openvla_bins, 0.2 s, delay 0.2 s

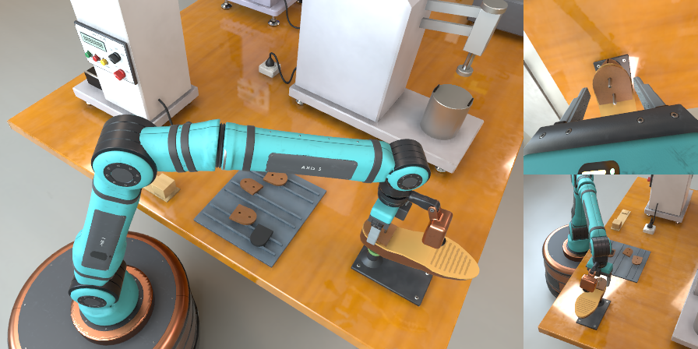R 286 126 1001, -1 65 76, 55 -63 55, 78. Base. Camera 1001, 1 -65 -76

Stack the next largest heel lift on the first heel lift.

89 121 143 123 123 126 181 128 128 128
